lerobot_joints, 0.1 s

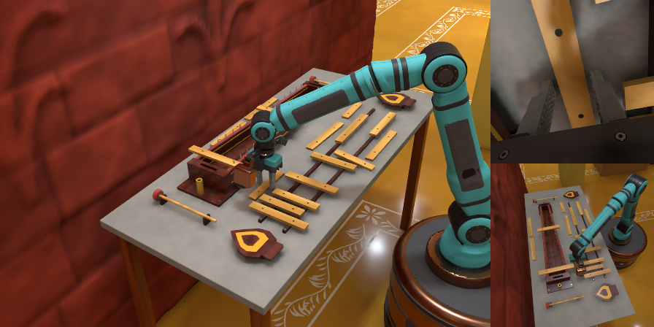R joints 1 14 102 0 64 -60, 768 -8 779, 0 0 -100, -86 51 0, 40. Base. Camera 643 1367 1800, 11 -82 -56, -99 -10 -5
{"j1.pos": 0.6, "j2.pos": 14.4, "j3.pos": 101.5, "j4.pos": -0.2, "j5.pos": 63.9, "j6.pos": -60.2, "grip.pos": 36, "forward.pos": 0.0, "left.pos": 0.0, "turn_left.pos": 0.0}

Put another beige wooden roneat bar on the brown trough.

{"j1.pos": 0.5, "j2.pos": 14.5, "j3.pos": 101.8, "j4.pos": -0.1, "j5.pos": 63.4, "j6.pos": -60.1, "grip.pos": 36, "forward.pos": 0.2, "left.pos": 0.1, "turn_left.pos": 0.0}
